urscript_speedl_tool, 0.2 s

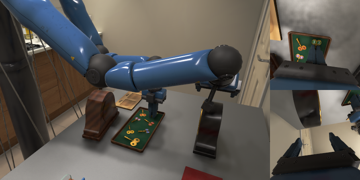R 268 280 582, 30 64 71, -92 -1 39, 94. L 81 471 733, 0 100 0, 89 0 -46, 6. Base. Camera 493, 0 44 90, 100 0 0

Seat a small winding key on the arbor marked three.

speedl(in_tool([0.000, 0.000, 0.000, 0.00, 0.00, 0.00]), a=5) # right
rq_move(0) # right
speedl(in_tool([-0.005, 0.003, 0.017, 0.00, 0.00, -0.17]), a=5) # left
rq_move(255) # left
set_base([0.000, 0.000, 0.00])
